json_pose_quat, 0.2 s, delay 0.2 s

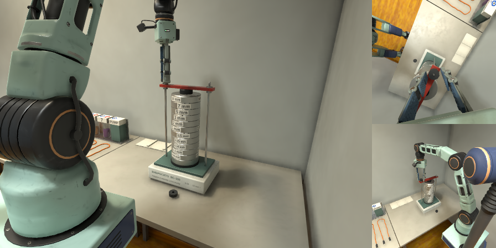R 537 35 400, -1 0 -100, 82 58 -1, 43. Base. Camera -173 -297 465, 90 31 -31, 33 -94 2
{"arm": {"position": [0.537, 0.035, 0.400], "rotation": [0.002, -0.459, -0.889, 0.002], "gripper": 0.043}, "base": [0.000, 0.000, 0.000]}

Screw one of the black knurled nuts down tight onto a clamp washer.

{"arm": {"position": [0.538, 0.035, 0.399], "rotation": [0.002, -0.053, -0.999, -0.001]}}
